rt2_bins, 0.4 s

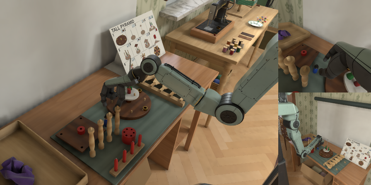R 600 231 111, -4 32 -95, 97 22 3, 18, tips 20 30 148, 20 82 150, 8 52 89, -13 48 80. Base. Camera 30 777 821, 48 -62 -62, -75 -66 8

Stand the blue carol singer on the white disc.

0 128 132 119 132 129 127 215 128 128 128 128 128 128 128 128 128 128 128 128 128 128 128
